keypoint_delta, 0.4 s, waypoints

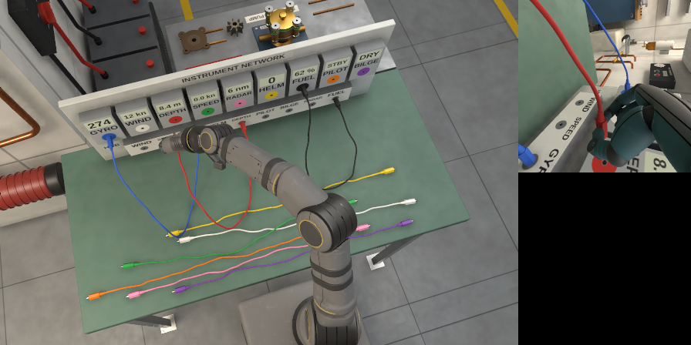R -229 1001 485, -17 78 60, -96 0 -27, 4, tips 15 26 91, 16 47 92, 5 38 53. Base. Camera 1181, -1 93 37, 100 1 0

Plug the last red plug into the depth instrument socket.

R509501518486496502495496503t500507497i501495497m500500499 B500500500
